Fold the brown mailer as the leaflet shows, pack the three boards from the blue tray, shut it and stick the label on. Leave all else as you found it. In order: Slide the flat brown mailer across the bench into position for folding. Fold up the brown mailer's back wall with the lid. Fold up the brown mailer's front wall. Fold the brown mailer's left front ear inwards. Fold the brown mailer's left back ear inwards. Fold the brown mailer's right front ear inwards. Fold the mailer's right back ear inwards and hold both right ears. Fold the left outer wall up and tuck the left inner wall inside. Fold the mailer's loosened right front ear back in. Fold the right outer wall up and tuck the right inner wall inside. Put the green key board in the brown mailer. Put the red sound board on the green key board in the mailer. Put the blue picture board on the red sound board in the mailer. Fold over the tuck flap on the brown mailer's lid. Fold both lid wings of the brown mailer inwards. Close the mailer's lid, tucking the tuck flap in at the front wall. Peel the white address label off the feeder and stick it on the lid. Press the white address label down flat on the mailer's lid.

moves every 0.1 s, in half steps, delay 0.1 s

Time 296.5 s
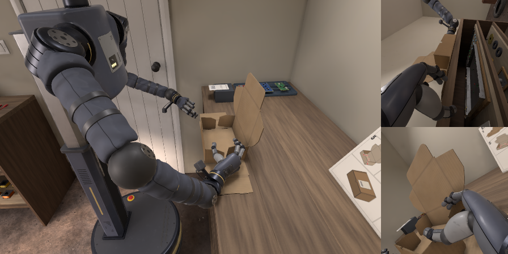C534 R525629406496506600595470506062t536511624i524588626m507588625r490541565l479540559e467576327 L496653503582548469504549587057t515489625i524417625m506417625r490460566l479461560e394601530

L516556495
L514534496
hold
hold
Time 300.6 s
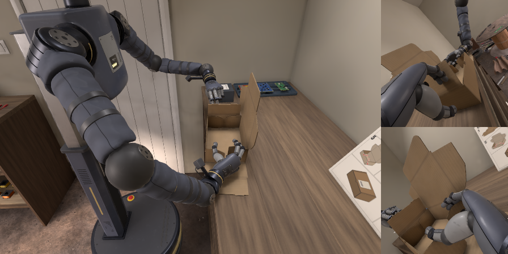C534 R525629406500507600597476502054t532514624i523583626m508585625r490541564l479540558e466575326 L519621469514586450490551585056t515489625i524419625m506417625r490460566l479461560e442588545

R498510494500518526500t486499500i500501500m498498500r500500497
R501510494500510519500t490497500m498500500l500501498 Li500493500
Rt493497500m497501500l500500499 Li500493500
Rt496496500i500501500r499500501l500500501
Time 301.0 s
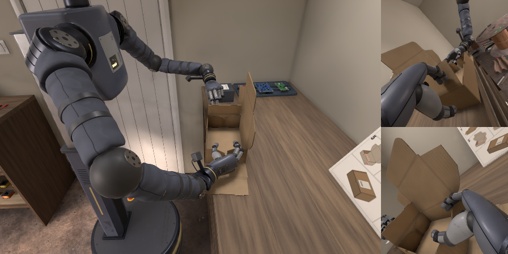C534 R525628405509507599599490492054t519514625i523583626m510583625r491541561l479540555e461574320 L519621469514586450490551585056t515489625i524418626m506417625r490460566l479461560e442588545

Rt496497500i500501500m497502500 Li500493499
Rt496497500r500500502l500500502
R503514498500500507500i500501500r500500502
R505512497500500512500t496497500l501499502
Rr500500502
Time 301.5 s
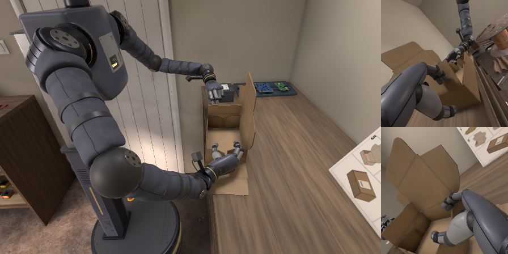C534 R525628405509507599599491492056t519512625i523584626m510583625r490541563l478540557e461573320 L519621469514586450490551585057t515489625i523416625m506417625r490460566l479461560e442588545

Ri500501500 Li501495500
Li501496500
Li501497500
hold
R504512495501500509500 Li500497501
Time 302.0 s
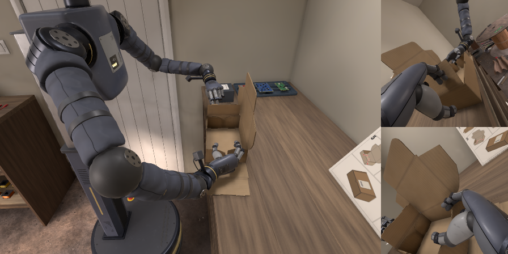C534 R525628405509507599599493491057t517511625i523584626m510583625r490541565l479539558e461573320 L519621469514586450490551585058t515489625i524415625m506417625r490460566l479461560e442588545

R505512492501498513500 Li500498501
Rl500500501
Li499498500
hold
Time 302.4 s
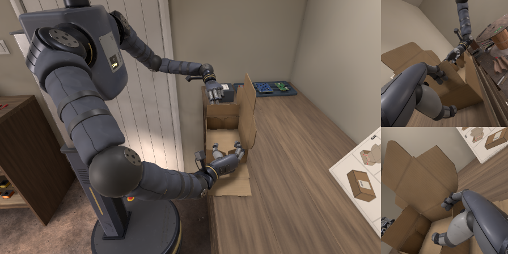C534 R526628405508507599600496492058t516510625i524584626m510583625r490541565l479539559e461572319 L519621469514586450490551585057t515489625i524416626m506417625r490460566l479461560e442588545

Li499498500
R502512496500500507500
R504512495499498510500 Li500498500
R506510494500496512500 Li500498499
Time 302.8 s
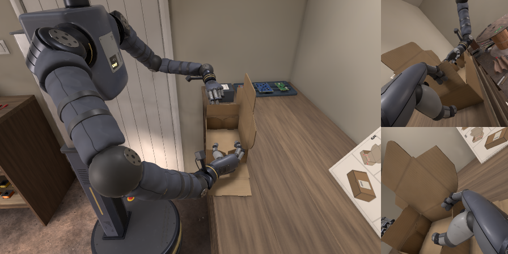C534 R526628405507507600600498493059t516510625i524584626m510583625r490541565l479539559e462571319 L519621469514586450490551585057t515489625i523416626m506417625r490460566l479461560e442588545

R506512494500498512500t499498500i500501500m498503501r500500501
Li501498500
Rm497504501
R502512496m495504500
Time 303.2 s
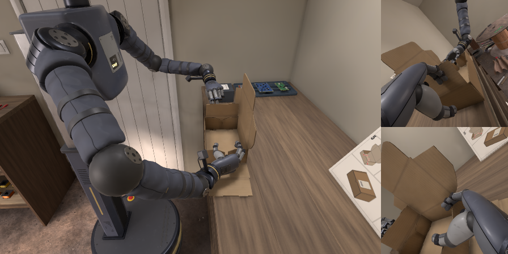C534 R526628404506507600600500494060t515508625i524585626m511583625r490541566l479539559e462571319 L519621469514586450490551585057t515489625i524417625m506417625r490460566l479461560e442588545

L507504496501502502500i500499500
Rm494504500 L518514479503508498500
L529526460505514497500
Rm494504500 L535530450507518496500
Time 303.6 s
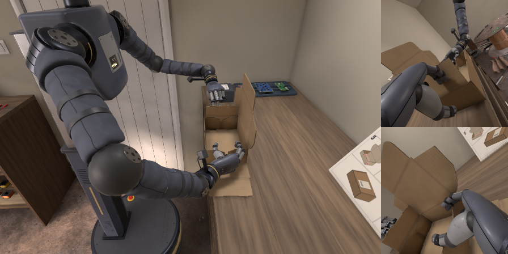C534 R526627404506507600600500494061t515508625i524585626m510584625r490541566l479539559e462571319 L521622467513586451494550586056t515489625i524418625m506417625r490460566l479461560e444588544

Rm493504500 L535532450508518495500
Rm492504500 L523528462510510496500
Rm492505500 L510524475509502499500
Rm492505500 L503522482509498499500
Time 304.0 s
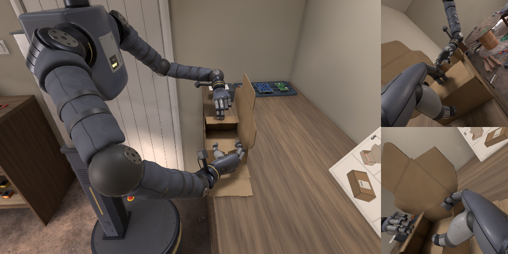C534 R526627404506507600600499494061t515508625i524585626m508584625r490541566l479539559e462570319 L526628458510589455504545589058t515489625i524416625m506417625r490460566l479461560e455591534

Rm491505500 L504520483509498499500
L504514488
L506506494503500501500i500501500
Rm492505500 L504504500
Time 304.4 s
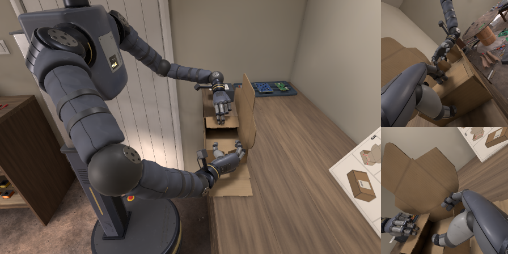C534 R526627404506507600600499494062t515508625i524585626m506584625r490541566l479539559e462570319 L526631455511590458504542591058t515489625i524416625m506417625r490460566l479461560e456591532

hold
L504506500503500501500t500496500
L503518498512498500500
Rm492506500 L504526495521496499500t500496500
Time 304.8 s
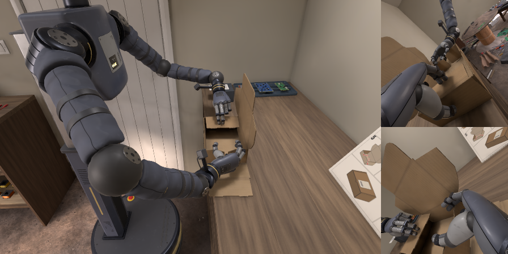C534 R526627404506507600600499494062t515508625i524585626m506584625r490541566l479539559e462570319 L525632456512592462503538592055t515487625i524416625m506416625r490460566l479461560e456591533

L503526498519498500500t500496500
L504520500517498501500t500496500
L506514501514498500500t500496500
L505510504512498500500t500496500
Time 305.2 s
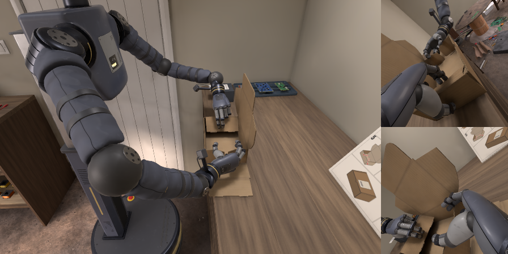C534 R526627404506507600600499494062t515508625i524585626m506585626r490541566l479539559e462570319 L525635456512595473502527596051t515483625i524416625m506417625r490460566l479461560e457590533

L505510504513498501500t500496500
Rm493506500 L505508504513498501500t500496500
L505508504512498500500t500496500
L506508506512498500500t500496500
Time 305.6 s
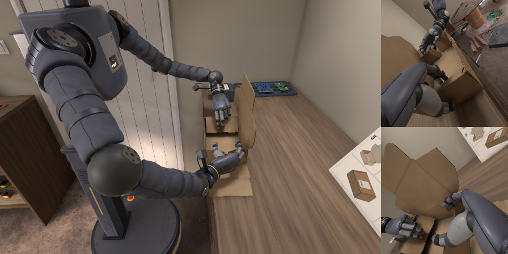C534 R526627404506507600600499494062t515508625i524585626m506585626r490541566l479539559e462570319 L525636457513597482500518598047t515478625i524416625m506416625r490460566l479461560e459588534

Rm493506499 L506508506513498501500t500496500
L506508506513498501500t500496500e510486505
Rm494506499 L506506506513498501500t500496500
L506506506512498500500t499496500
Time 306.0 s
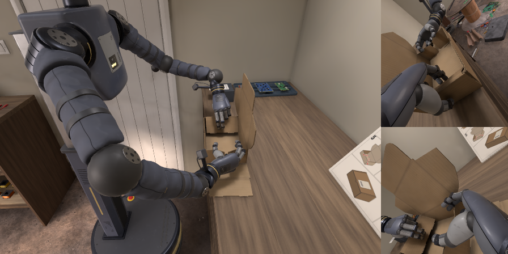C534 R526627404506507600600499494062t515508625i524585626m506585625r490541566l479539559e462570319 L525636458514599490499510599043t516473625i524415625m506416625r490459566l479461560e460586534

L505506504512500500500t499496500i500501500
L505504504513498501500t500496500
L507504503508498502500t500497500m500501500
Lt500496500m500501500
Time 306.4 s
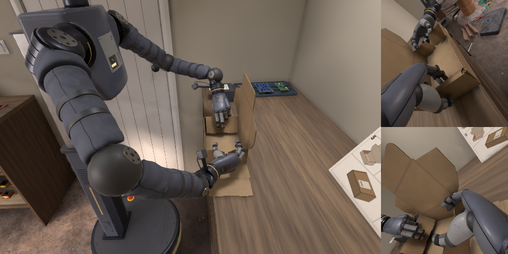C534 R526627404506507600600499494062t515508625i524585626m506585625r490541566l479539559e462570319 L525636459514599499498502600038t515469625i524415625m506415625r490460566l479461560e462585534

L506504501503500501500t500496500
Lt500500499
Rm494506501 L506504501t501494497i499505500m500504499r500500499l500500499
Lr500500498l500500498
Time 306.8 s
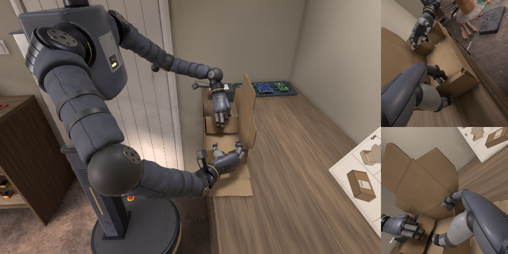C534 R526627404506507600600499494062t515508625i524585626m506586625r490541566l479539559e462570319 L525636459514599500498500600036t515467624i524415625m506415625r490460566l479461560e463585534

Lr500500497l500500497
Lt500496499m500503500
Lt500495499i500504500m500503500
Lt500494499i500505500m500504500r500499499l501499499
